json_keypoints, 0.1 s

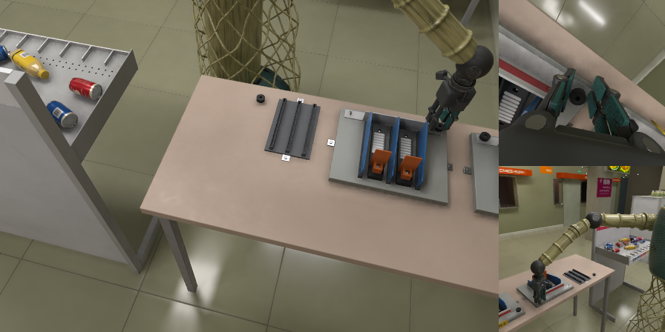R 930 91 49, 0 0 -100, 49 87 0, 34. Base. Camera 1290 -841 990, -47 31 -83, 54 84 1
{"arm": {"points": [929.9, 91.5, 169.3, 917.0, 67.6, 49.3, 943.2, 114.6, 49.2]}, "base": [0.0, 0.0, 0.000]}

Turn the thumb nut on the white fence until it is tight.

{"arm": {"points": [932.6, 80.9, 170.0, 919.5, 57.5, 50.0, 945.6, 104.4, 50.0]}}
